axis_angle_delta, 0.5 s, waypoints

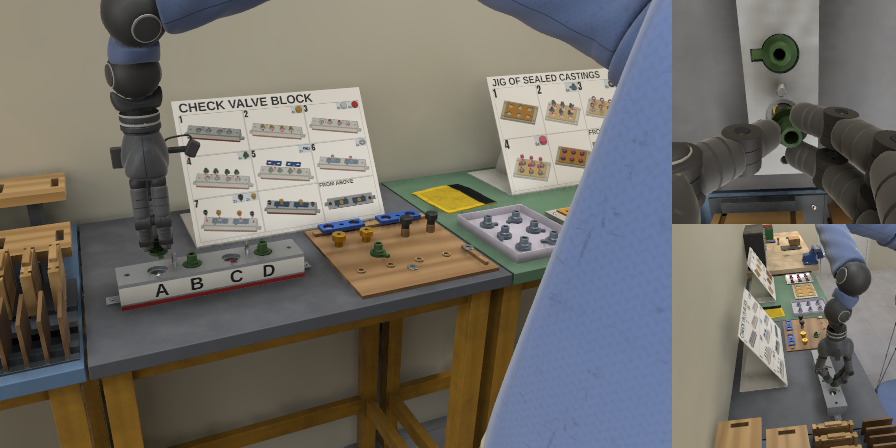R 796 142 110, 0 -1 -100, -88 48 0, 3, tips 0 -13 176, 15 13 178, -15 12 178. Camera -52 579 520, 65 -65 -39, -71 -70 0

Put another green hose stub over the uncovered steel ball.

position: 0.2 0.4 -2.8; rotation: 0.33 -0.46 -0.82 1.2; gripper: 0.0; thumb: 0.0 0.4 -0.1; index: 0.0 -0.3 -0.2; middle: 0.0 -0.3 -0.1
